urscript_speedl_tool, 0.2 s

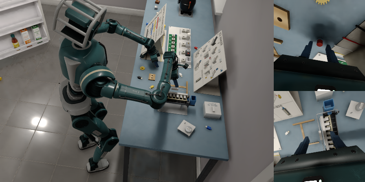R 326 1171 1082, 37 93 -5, -13 -1 -99, 70. L 234 1338 1411, 37 93 3, -8 0 100, 44. Base. Camera 1371, 5 76 64, 100 -6 0

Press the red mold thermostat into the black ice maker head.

speedl(in_tool([0.000, 0.000, 0.000, 0.00, 0.00, 0.00]), a=5) # right
rq_move(93) # right
speedl(in_tool([0.013, 0.002, 0.018, 0.00, 0.00, 0.00]), a=5) # left
rq_move(152) # left
set_base([0.000, 0.000, 0.00])
